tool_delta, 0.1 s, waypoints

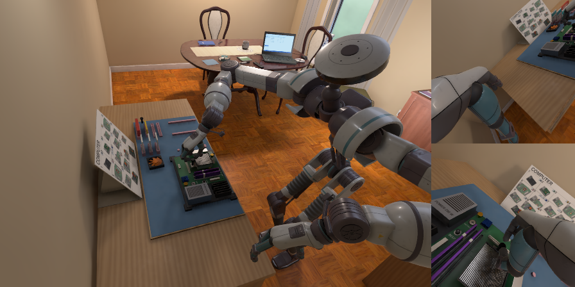R -49 861 925, 0 100 0, -87 0 -49, 8, tips 24 38 134, 27 79 135, 8 54 93. L 254 713 364, 1 100 0, 100 -1 -1, 119, tips 22 14 152, 30 -130 154, 6 -130 154. Base. Camera 949, 5 63 78, 100 -9 0

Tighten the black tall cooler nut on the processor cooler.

R500500502501500499501t500500500i500501500m501500500 L500500500500500500500 B500500500
